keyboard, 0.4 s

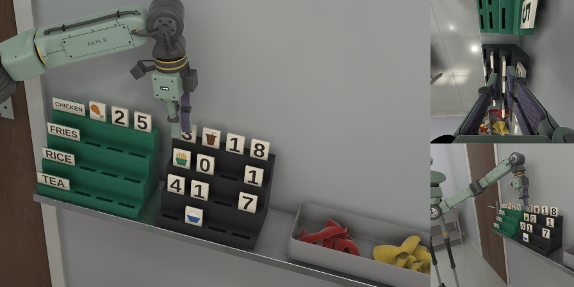R -31 786 1100, 11 99 1, 30 -4 95, 14. Camera 1782, 3 60 80, 100 -6 0

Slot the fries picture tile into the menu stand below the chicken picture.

> d7 f51 w5 i1 j5
